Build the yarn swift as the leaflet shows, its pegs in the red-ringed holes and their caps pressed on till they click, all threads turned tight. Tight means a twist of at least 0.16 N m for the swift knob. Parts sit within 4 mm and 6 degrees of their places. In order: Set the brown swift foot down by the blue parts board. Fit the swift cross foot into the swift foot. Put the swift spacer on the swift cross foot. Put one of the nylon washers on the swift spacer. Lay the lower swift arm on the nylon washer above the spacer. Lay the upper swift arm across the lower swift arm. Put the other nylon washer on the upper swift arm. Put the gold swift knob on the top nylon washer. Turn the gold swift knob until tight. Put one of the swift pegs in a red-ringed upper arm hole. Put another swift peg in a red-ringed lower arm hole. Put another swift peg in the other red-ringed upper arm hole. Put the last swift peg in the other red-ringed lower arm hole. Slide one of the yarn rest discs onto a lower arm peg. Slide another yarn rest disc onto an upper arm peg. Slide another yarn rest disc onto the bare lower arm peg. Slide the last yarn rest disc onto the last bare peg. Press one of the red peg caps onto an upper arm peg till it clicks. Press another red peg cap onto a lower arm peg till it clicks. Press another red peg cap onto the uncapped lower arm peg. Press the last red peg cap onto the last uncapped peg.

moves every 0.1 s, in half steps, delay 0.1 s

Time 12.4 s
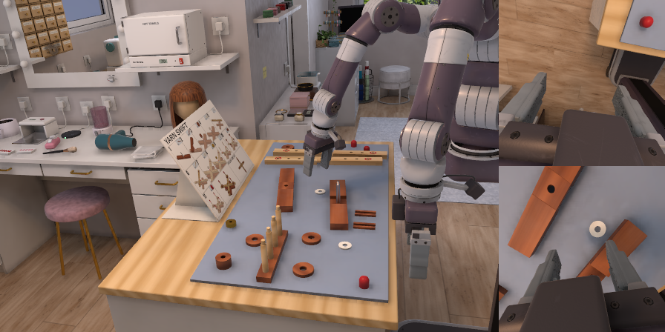C523 R539651580488598517581499559064e586538578 L566631430500600501526499597094e594519463

R468518541490534497500
R468518541490534497500
R467520539490534497500
R467522539490536497500
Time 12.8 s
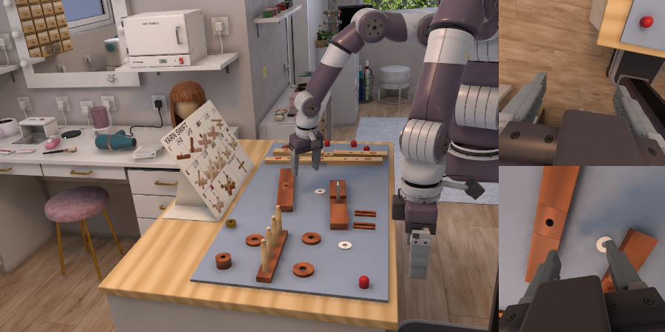C523 R532655589496599513594499535064e580546585 L566631430500600501526499597094e594519463

R468522541490536500500
R468524541490534500500
R469524538491532502500
R471524534491530502500
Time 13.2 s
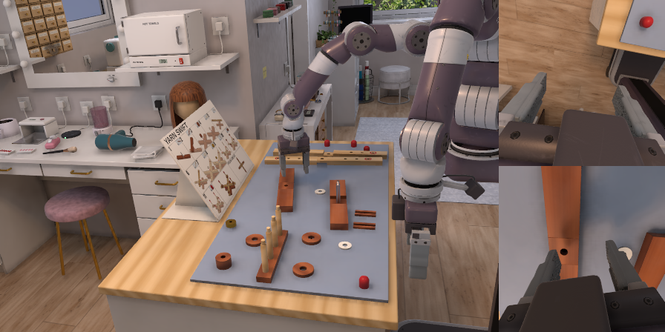C523 R524661597501600505600498509064e574556593 L566631430500600501526499597094e594519463

R477520527494524502500
R484514519497516502500
R493506510497508502500
hold
